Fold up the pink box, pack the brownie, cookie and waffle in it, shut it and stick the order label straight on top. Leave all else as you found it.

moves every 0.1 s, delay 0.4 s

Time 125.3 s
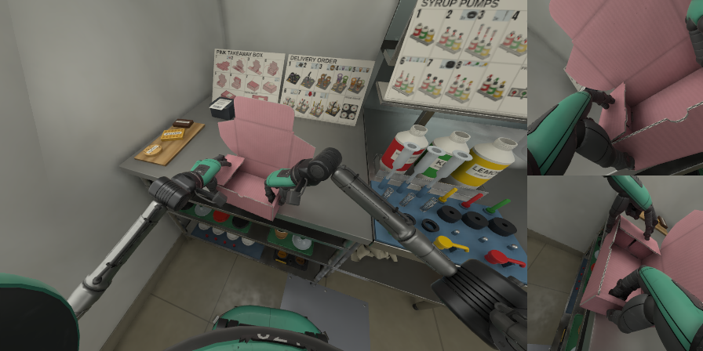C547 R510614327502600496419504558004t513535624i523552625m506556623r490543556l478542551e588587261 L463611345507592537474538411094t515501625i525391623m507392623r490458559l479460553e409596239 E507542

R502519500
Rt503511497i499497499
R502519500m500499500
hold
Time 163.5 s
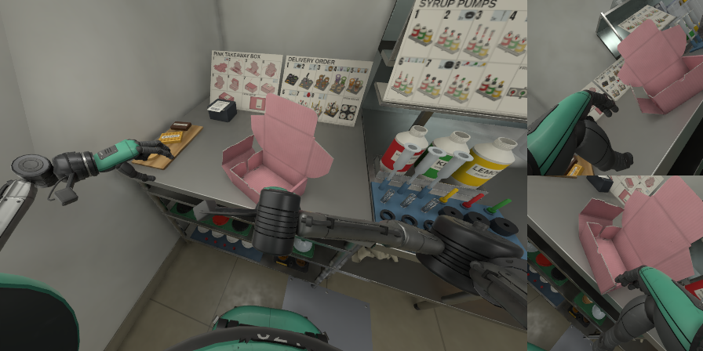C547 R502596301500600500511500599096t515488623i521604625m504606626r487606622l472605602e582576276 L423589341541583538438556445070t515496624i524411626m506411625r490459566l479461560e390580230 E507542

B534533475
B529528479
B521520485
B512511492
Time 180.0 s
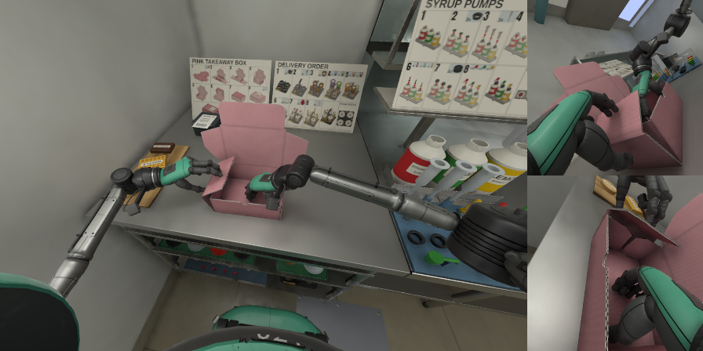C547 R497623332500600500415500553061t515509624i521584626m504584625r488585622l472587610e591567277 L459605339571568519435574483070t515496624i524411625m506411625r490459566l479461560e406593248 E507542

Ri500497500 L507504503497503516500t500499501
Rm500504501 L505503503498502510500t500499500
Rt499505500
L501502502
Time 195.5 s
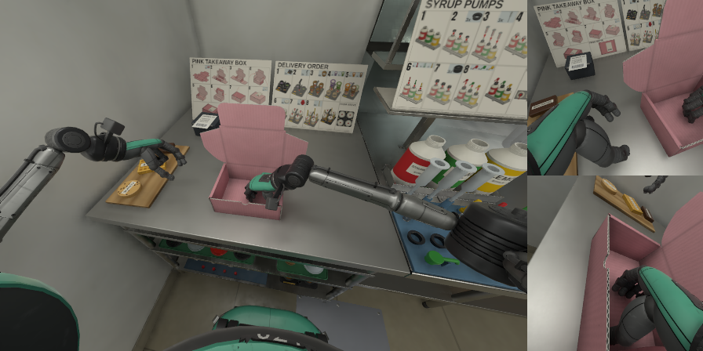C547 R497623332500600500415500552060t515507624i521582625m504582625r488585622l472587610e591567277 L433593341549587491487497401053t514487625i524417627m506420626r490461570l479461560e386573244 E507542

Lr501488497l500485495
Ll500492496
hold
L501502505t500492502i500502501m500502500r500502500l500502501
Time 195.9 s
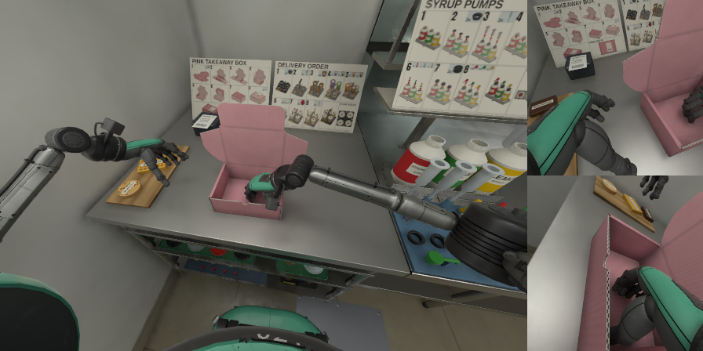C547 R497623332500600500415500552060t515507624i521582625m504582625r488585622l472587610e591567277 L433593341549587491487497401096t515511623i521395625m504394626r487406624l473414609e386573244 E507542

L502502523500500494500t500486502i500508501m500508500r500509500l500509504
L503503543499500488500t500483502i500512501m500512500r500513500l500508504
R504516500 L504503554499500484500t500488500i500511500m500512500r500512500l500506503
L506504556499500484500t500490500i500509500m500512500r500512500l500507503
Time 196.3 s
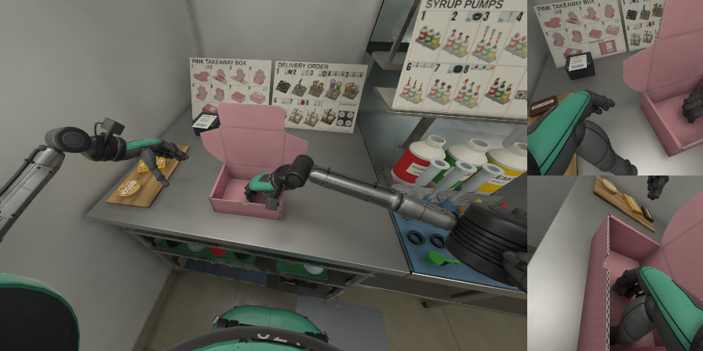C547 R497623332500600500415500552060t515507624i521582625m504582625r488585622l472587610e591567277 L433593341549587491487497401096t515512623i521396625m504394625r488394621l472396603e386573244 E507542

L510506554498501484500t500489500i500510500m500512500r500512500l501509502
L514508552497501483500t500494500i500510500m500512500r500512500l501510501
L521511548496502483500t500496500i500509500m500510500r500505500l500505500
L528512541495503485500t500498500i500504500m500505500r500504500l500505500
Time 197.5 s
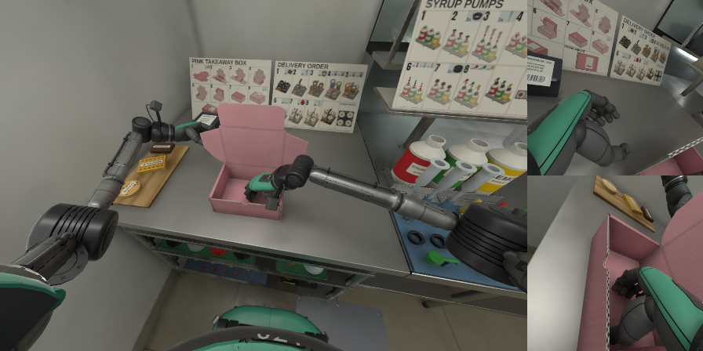C547 R497623331500600500415500552060t515508624i521583625m504582625r488585622l472587610e590567277 L455597379585548478477495403043t515482624i521424625m504423625r488422621l473420609e415578284 E507542

L519490484502498506500t502503501
L522487490502498507500t503505501
L522483496502499507500t504507502
L519480501501499507500t506508501
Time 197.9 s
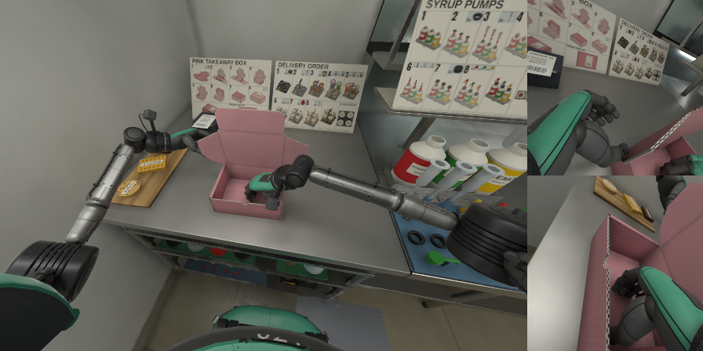C547 R497623332500600500415500552060t515507624i521582625m504582625r488585622l472587610e591567277 L457596367585550484483498402042t514481624i521423625m504423625r488422621l473420609e408585269 E507542

L513487504t507506501
L507496504
Lt505501500
hold
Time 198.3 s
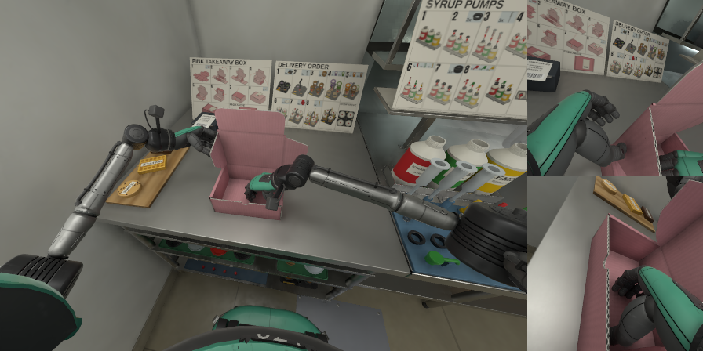C547 R497623332500600500415500552060t515507624i521582625m504582625r488585622l472587610e591567277 L464590361580559489486500401042t511481624i521423625m504423625r488422621l473420609e404585265 E507542

L502500504t502498500i500502500m500503500r500502500l500503500
L510494505497504499500t500494500i500505500m500505500r500505500l500505500
L517488506494507497500i500505500m500505500l500505500
L515490506495506498500t501494500i500505500m500505500r500505500l500505500
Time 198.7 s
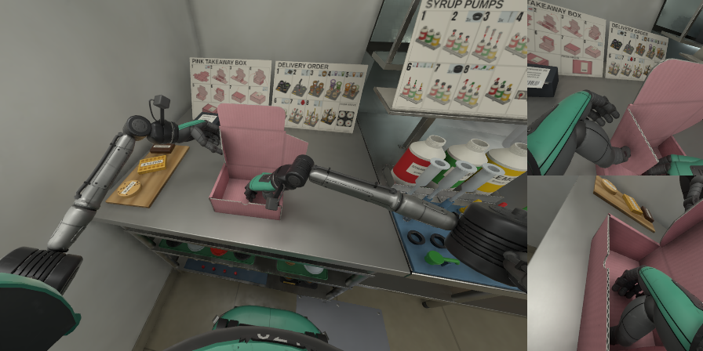C547 R497623332500600500415500552060t515507624i521582625m504582625r488585622l472587610e591567277 L467586362578562489486500401048t515487625i521423625m504423625r488422621l473420609e404583267 E507542

Lt502500500i500505500m500505500r500505500l500505500
L502502503499500500500i500505500m500505500r500505500l500505500
Lt502501500i500505500m500505500r500505500l500505500
L502502503i500505500m500505500r500505500l500505500
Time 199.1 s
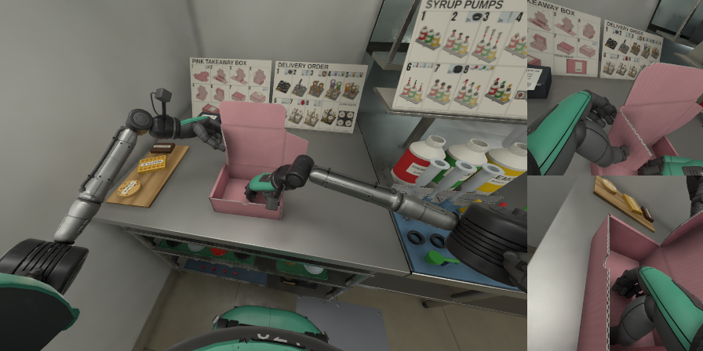C547 R497623332500600500415500552060t515507624i521582625m504582625r488585622l472587610e591567277 L470583362578560483481497402041t513484625i521428625m504427625r488426622l473425609e406582271 E507542

Li500505500m500505500r500505500l500505500
Li500505500m500505500r500505500l500505500
Li500501500m500505500r500505500l500505500
Lm500506500r500505500l500505500
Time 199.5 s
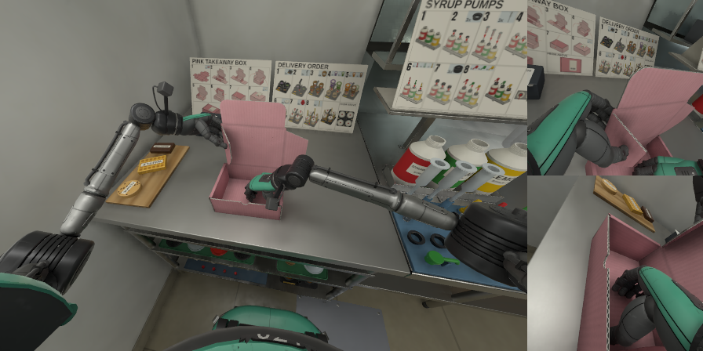C547 R497623332500600500415500552060t515507624i521582625m504582625r488585622l472587610e591567277 L471581362578559480479495402035t513484624i521434625m504434626r488432622l473431609e407581273 E507542

Lt503491499i500503499m500501499r500506500l500505500
Lt503480497i500509498m500503498l500504500
Lt504472494i500513496m500505497r500503499
Lt503474493i499513495m500507496r500505498
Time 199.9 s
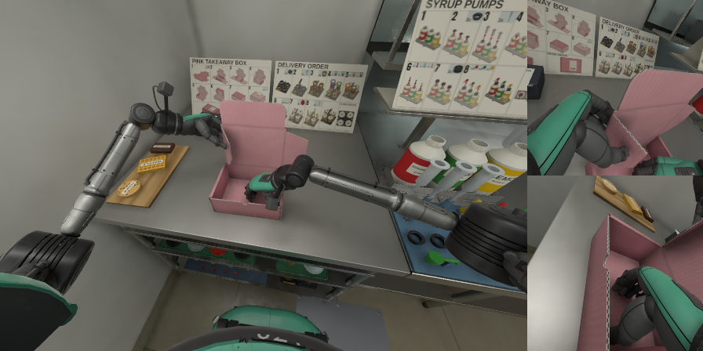C547 R497623332500600500415500552060t515507624i521582625m504582625r488585622l472587610e591567277 L471581362578559480479495402032t513485625i521438626m504439626r488439622l472437609e407581273 E507542

Lt502483496i499513496m500509497r501506498l500501500
Lt500494499i499509498m500506499r501504499l500504500
Lt499494499i500508498r501503499
Lt499496499i500505498r500502499
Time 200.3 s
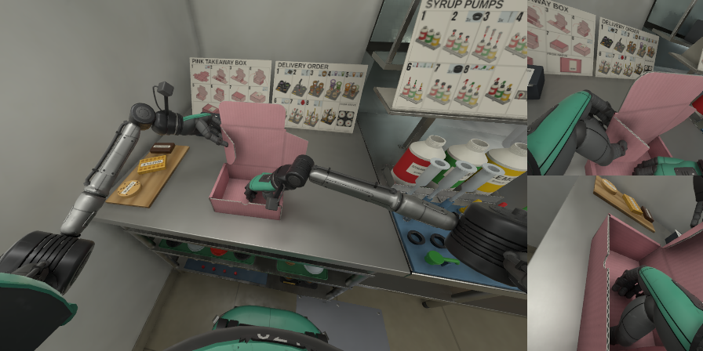C547 R497623332500600500415500552060t515507624i521582625m504582625r488585622l472587610e591567277 L471581362578559480479495402015t514473623i521443625m504442625r488444622l472443609e407581273 E507542

Lt499491498i500509498m500505499l500505500
Lt499492498i500507498l500504500
L500502502t500497499i500502499m500501499r500501500l501500500
L500502501t500500499i500498499m500498499r500499500l500496500
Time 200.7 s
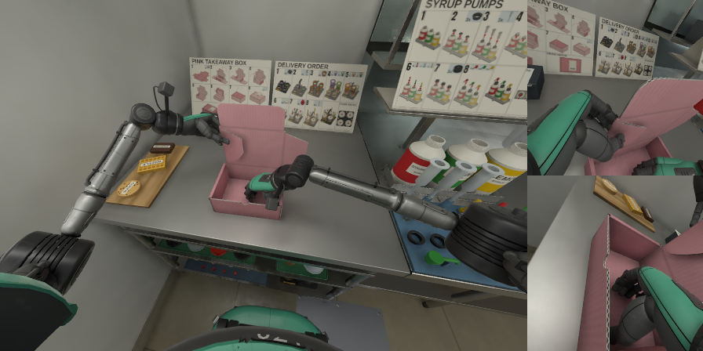C547 R497623332500600500415500552060t515507624i521583625m504582625r488585622l472587610e591567277 L471581362578559480479495402002t515466622i520449624m504448623r488448620l472446609e407581273 E507542

L500502500t500501500i500498500m500497500r500498500l500495500
L499502500t500501500i500498500m500497500r500497500l500496500
L498501500t500501500i499498500m500498500r500497500l500496500
L498500500t500503500i500494500m500494500r500494500l500494500
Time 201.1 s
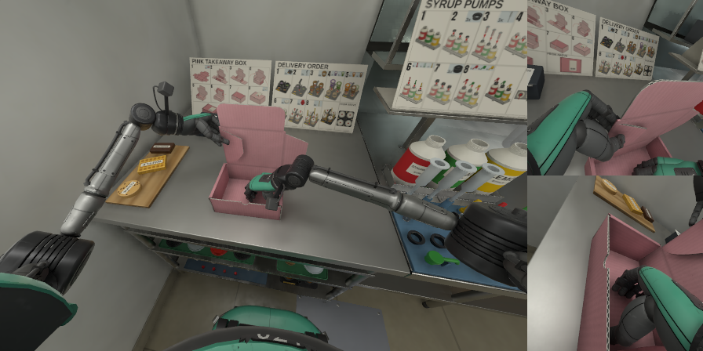C547 R497623332500600500415500552060t515507624i521583625m504582625r488585622l472587610e591567277 L471581362578559480479495402002t515467623i521450624m504449624r488449620l472450609e407581273 E507542

L496498501t501511500i500483500m500485500r500484501l500487500
L494496501t502518500i500479499m501479499r500479501l499481500
L492495502t502525500i500477500m501479501r500480501l499480501
L489494502t502528498i500481500m500481501r500481500l499478500
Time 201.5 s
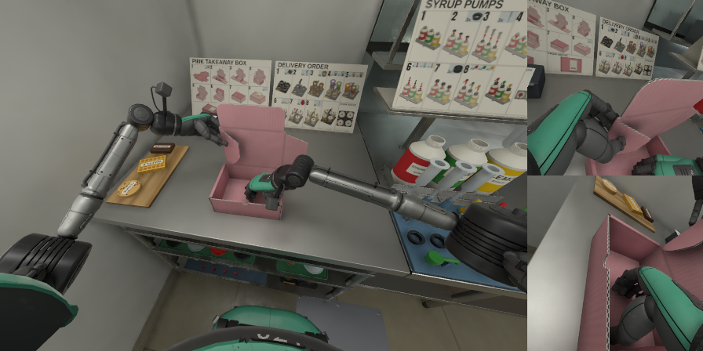C547 R497623332500600500415500552060t515507624i521583625m504582625r488585622l472587610e591567277 L470581361578559480479495402011t514471623i521445625m503444624r488445620l472444609e406582272 E507542

L486491503t500518500i500483501m500483501r500483500l500481497
L484489504t500511500i500487501m500483500r500484500l501484495
L482487505t502502501i500490500m500489500r500488500l501490496
L479486505t499499501
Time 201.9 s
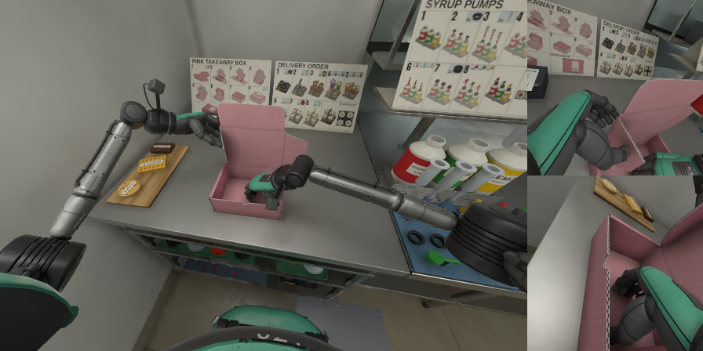C547 R497623332500600500415500552060t515507624i521583625m504582625r488585622l472587610e591567277 L467579360578559480479495402051t515489624i521423624m504423624r488423622l471424610e404581271 E507542

L475484502t499497501
L475483500
L483489501
L495497502
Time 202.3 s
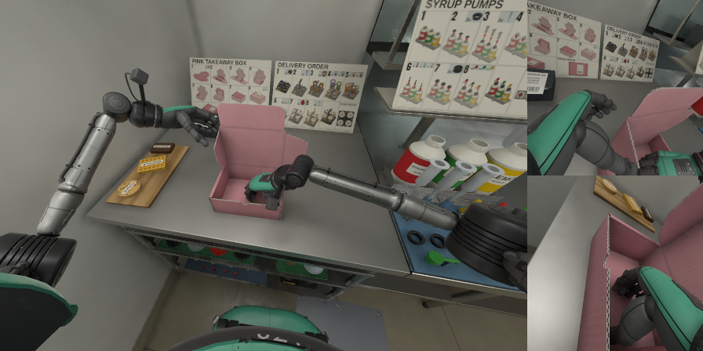C547 R497623332500600500415500552060t515507624i521583625m504582625r488585622l472587610e591567277 L460574361579559480479495402091t516509624i521403626m504402625r488403622l472402606e402578272 E507542

hold
hold
hold
hold
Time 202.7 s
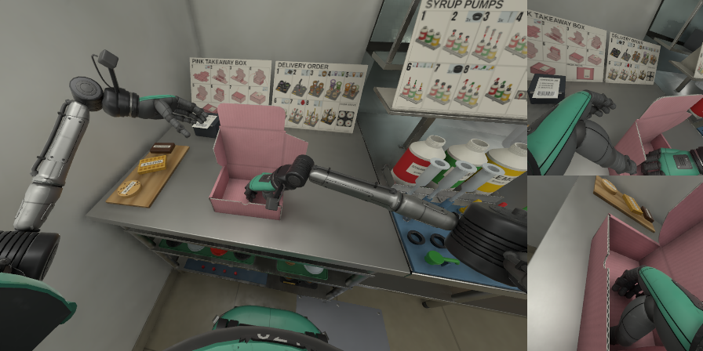C547 R497623332500600500415500552060t515507624i521583625m504582625r488585622l472587610e591567277 L450567360578559480479495402090t516506624i521401625m504401625r488400622l472400605e398574272 E507542

hold
L501503504
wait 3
R504501500 L501504496501502503500
R504485500 L500506489503505505500
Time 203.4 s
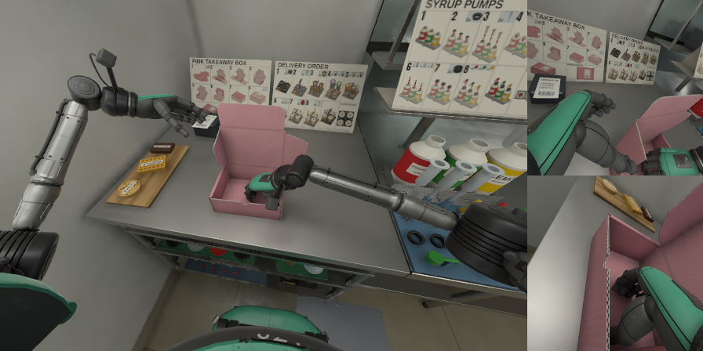C547 R497623332500600500415500552060t515507624i521583625m504582625r488585622l472587610e591567277 L450566360578559480479495402090t516506624i521401625m504401625r488400622l472400605e398574272 E507542

R502468501i500501500 L499506486503506506500
R502458500m500501500 L499505484503506506500
R504456497500501500500t500499500 L500505483503506506500
R510457494500502500500 L500506484503506506500
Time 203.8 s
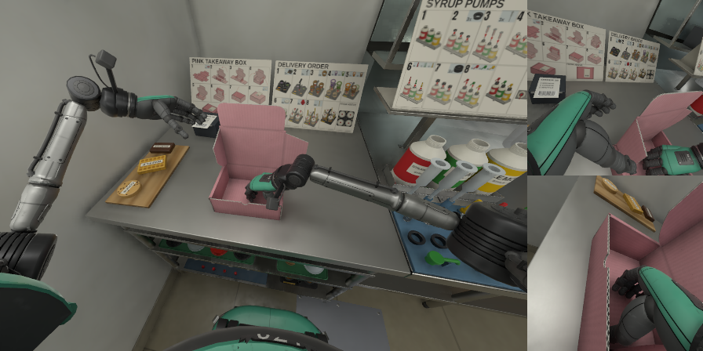C547 R498622331501600499415501553059t515509624i521583625m504584625r488585622l472587610e591567276 L450567358576561479477495403090t516506624i521401625m504401625r488400622l472400605e398574270 E507542

R522465488500505500500e519482495 L500506485503506506500
R532473481499507500500 L500506485503506506500
R537479477498509500500 L500506485503506506500
R537482477497509501500 L500505485503506506500
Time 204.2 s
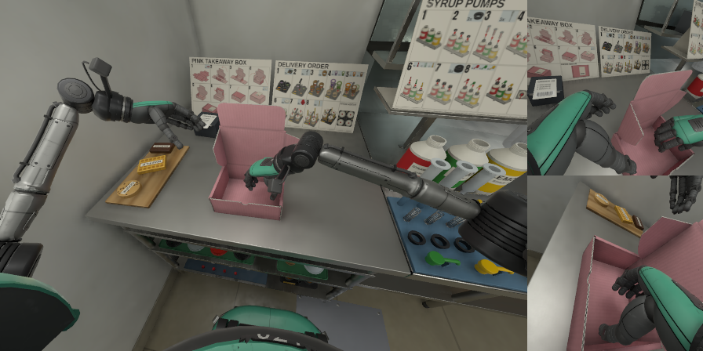C547 R499604330500600500416500554060t515510624i521584625m504585625r488585622l472587610e594562277 L449570351569568476469498405090t516506624i521401625m504401625r488400622l472400605e395574266 E507542

R533485481495508502500 L500506485503507506500
R527488487493507504500 L501507486503507505500
R519492494490506507500 L501506487503506505500
R513494499487505510500 L502506488503506506500
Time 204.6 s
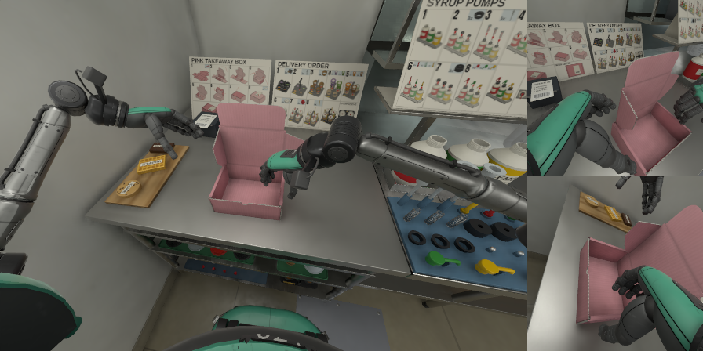C547 R512592321499600499422500563061t515509624i521584625m504585625r488585622l472587610e606555271 L447572344560575474461500408090t516506624i521401625m504401625r488400622l472400605e392573262 E507542

R510495503486505511500 L503506489503506506500
R508496505486504511500 L504506490503507505500
R506497506485504512500 L504506490503507504500
R506498506485504512500 L505506491503507504500
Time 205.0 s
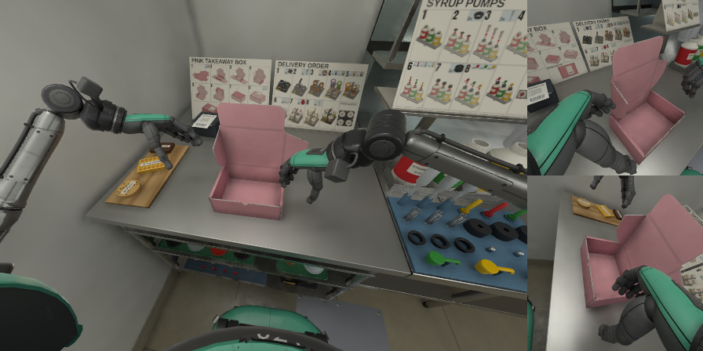C547 R521586316491599489429501570061t515509624i521584625m504585625r488585622l472587610e615552261 L447574337551581473452501412090t516506624i521401625m504401625r488400622l472400605e390573258 E507542

R506498505486504512500 L506505492503506505500
R507497505486504512500 L506505493504506505500
R507497505486504512500 L507505494504507504500
R506498505486504512500e498503501 L508505494503507504500
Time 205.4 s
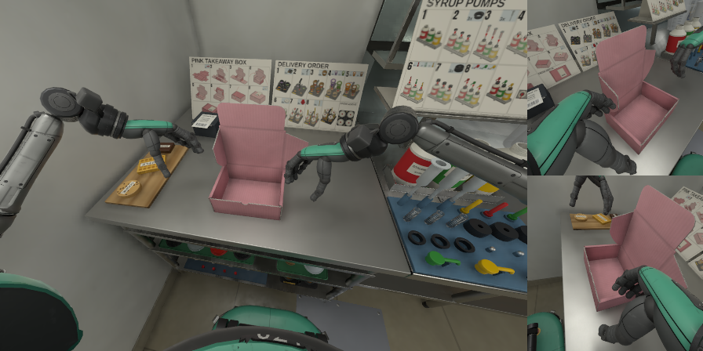C547 R523584316473591469433505574061t515509624i521584625m504585625r488585622l472587610e616553258 L448577332543586472444502417090t516506624i521401625m504401625r488400622l472400605e389573256 E507542

R506498505485504512500 L509506495503507504500
R506498505485504512500 L509506496503507504500
R506499504486504512500 L510505497504508503500
R506498504486504512500 L510505497504508503500
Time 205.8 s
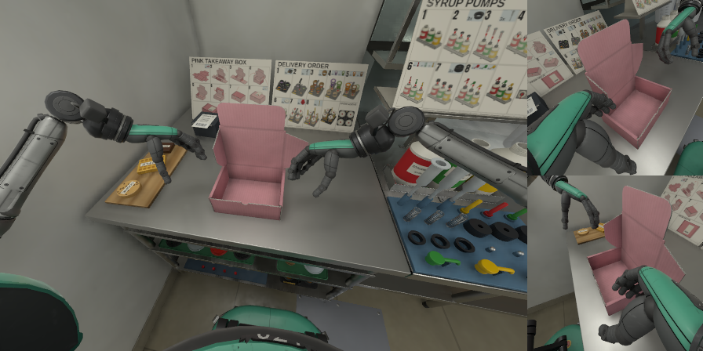C547 R525581317455577454436509577061t515509624i521584625m504585625r488585622l472587610e616556257 L450579328534590474436502423090t516506624i521401625m504401625r488400622l472400605e388573255 E507542

R506498504486504512500 L510505497503507503500
R505499504486504512500 L510505498503507504500
R505499504486504512500 L511505498504507504500
R505499504485504512500 L511505498504507503500
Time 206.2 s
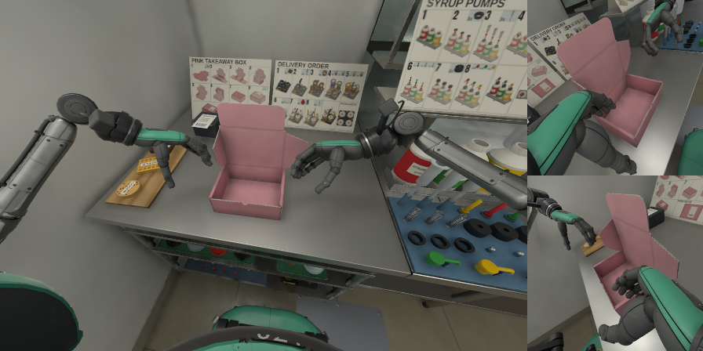C547 R526579318440556443439514578061t515509624i521584625m504585625r488585622l472587610e615558257 L453581326527593475427503431090t516506624i521401625m504401625r488400622l472400605e389573256 E507542

R505498504485504512500 L511506497503507503500
R505498503486504512500 L511506498504507503500
R505499503486504511500 L512505499504507503500
R505499504485504511500 L514506500504507503500
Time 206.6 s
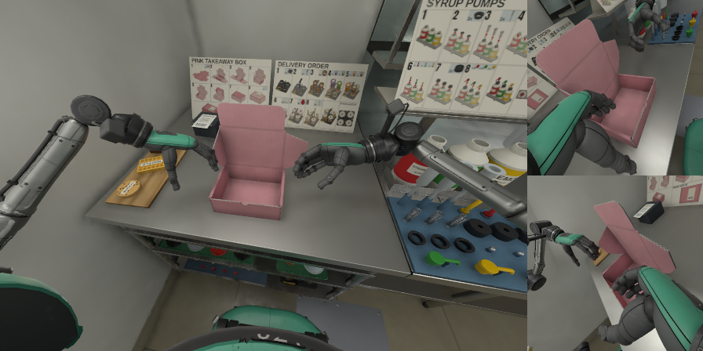C547 R527577320428531438441520578061t515509624i521584625m504585625r488585622l472587610e614562255 L456583324519596478420502440090t516506624i521401625m504401625r488400622l472400605e389573258 E507542

R504498504486505510500 L515506502504507503500
R504498505486506508500 L516507504504506503500
R503498506485507506500 L517507505504506502500
R503497506485507504500e502504492 L518507506504505502500
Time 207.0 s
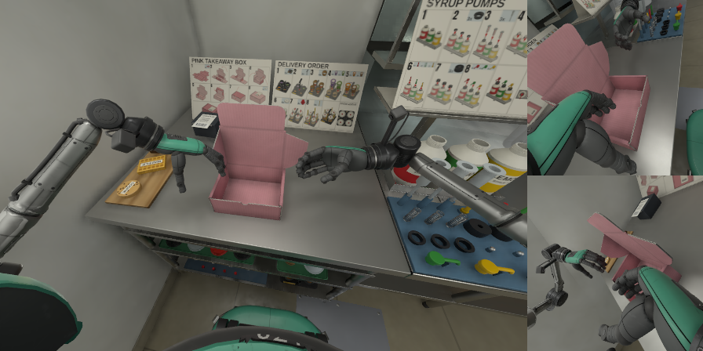C547 R529575321421505439442526577061t515509624i521584625m504585625r488585622l472587610e613566254 L460586323512598482414501449090t516506624i521401625m504401625r488400622l472400605e391573260 E507542

R502496507485508502500e502504491 L520508507504505502500
R501496508484509500500e503501491 L521508508504505502500
R501496509484509498500e506495493 L522508509504505502500
R501496509484510497500 L522509510504505502500
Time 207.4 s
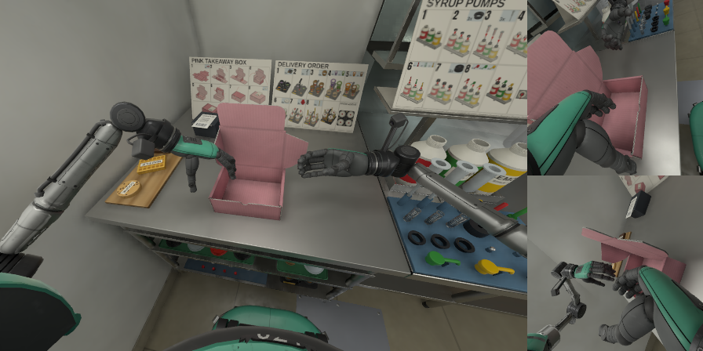C547 R529573323416484448446537575061t515509624i521584625m504585625r488585622l472587610e613568251 L467588325507599487410501457090t516506624i521401625m504401625r488400622l472400605e394575264 E507542

R501495510484510497500 L520510509504504501500
R501495509484510497500 L518510508504504501500
R501495509484509497500 L516511508503503501500
R501495509484509497500 L515512507502503501500
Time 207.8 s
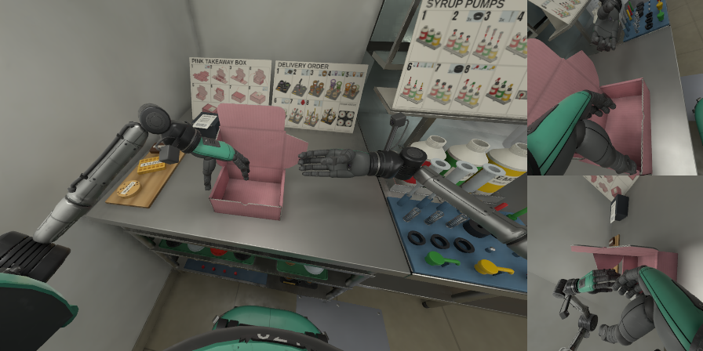C547 R529570327410474464456554571061t515509624i521584625m504585625r488585622l472587610e615569248 L475592328503600492407500464090t516506624i521401625m504401625r488400622l472400605e400577270 E507542

R501495509484510497500 L513513506502502500500
R501495509484510497500 L511514505502502500500
R500495509484509498500 L508515504502502501500
R499496510483508498500 L506515503
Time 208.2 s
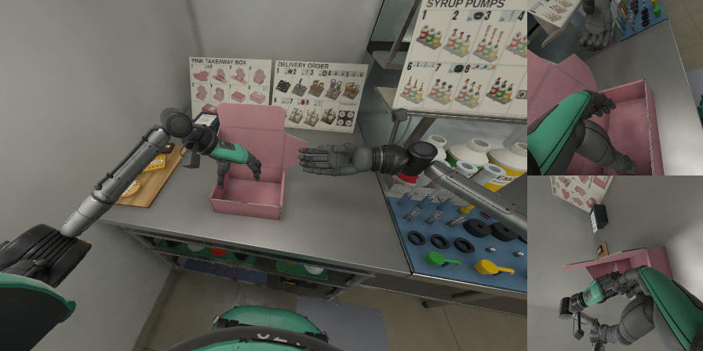C547 R529567331405472484468572562061t515509624i521584625m504585625r488585622l472587610e619563246 L482596331501600497405500469090t516506624i521401625m504401625r488400622l472400605e405579274 E507542

R498498510483506499500 L504517502
R498499510483505500500 L502518502
R497500510482505501500 L501517501
R496501511482504502500 L501517501
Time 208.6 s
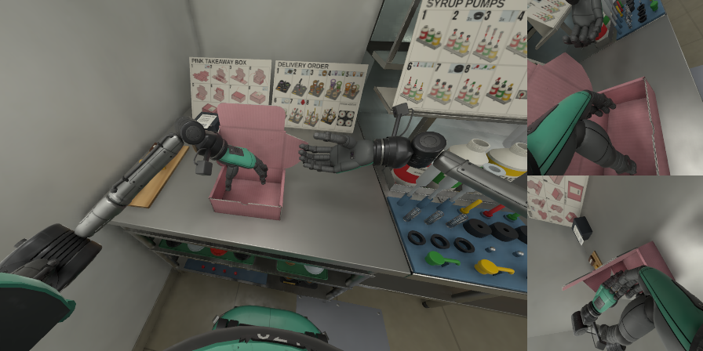C547 R528565336404474504479586546061t515509624i521584625m504585625r488585622l472587610e621557246 L486602333500600499404500473090t516506624i521401625m504401625r488400622l472400605e409581274 E507542

R495502511482502503500 L501518501
R494503511482502504500 L501518501
R494504511481502504500e492496516 L502517501
R495503510481502504500e492495516 L502516501
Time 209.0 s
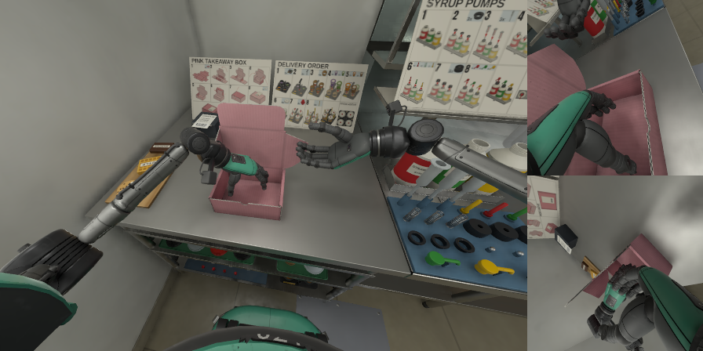C547 R527564340405476518481595524061t515509624i521584625m504585625r488585622l472587610e621553250 L486609333500600499404500473090t516506624i521401625m504401625r488400622l472400605e409583272 E507542

R495503510482502504500e491497516 L501514501
R495503511482502505500 L501513501
R494503511482501505500 L501510501
R494503511482501504500 L501509501
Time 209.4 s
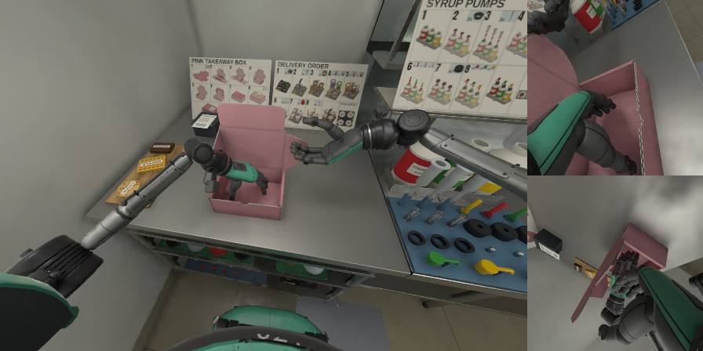C547 R524565345407477528476597497061t515509624i521584625m504585625r488585622l472587610e617553257 L487616333500600500404500473090t516506624i521401625m504401625r488400622l472400605e409585270 E507542

R494503511482502504500 L501508501
R495503510483502504500 L501507501
R498502507489501503500
hold
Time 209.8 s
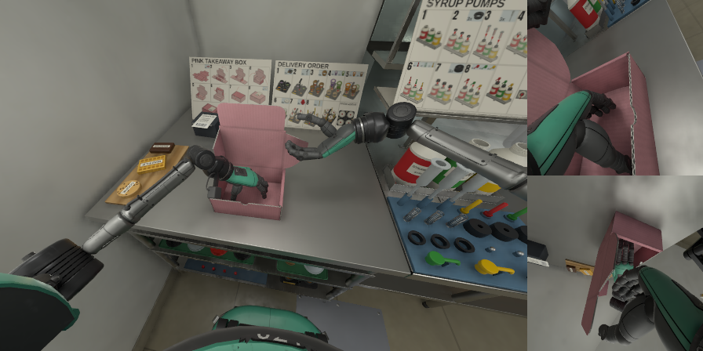C547 R521566349409480536469591472061t515509624i521584625m504585625r488585622l472587610e613552263 L487621333500600500404500473090t516506624i521401625m504401625r488400622l472400605e410586269 E507542

hold
R501501501
hold
hold
